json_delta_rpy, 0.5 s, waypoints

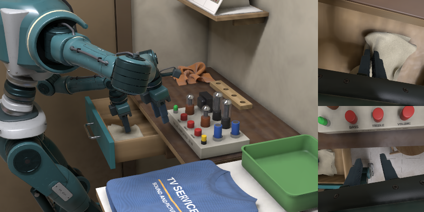R 346 -268 894, 27 4 -96, 6 -100 -3, 39. L 345 33 717, 20 -2 -98, -14 -99 -1, 6. Base. Camera -286 -1537 1567, 40 82 -41, 90 -44 -1

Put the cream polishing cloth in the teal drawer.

{"left": {"position": {"x": 3.0, "y": 17.5, "z": -1.3}, "grip": 0.07}, "base": {"forward": 0.0, "left": -0.1, "turn_left": 0.0}}
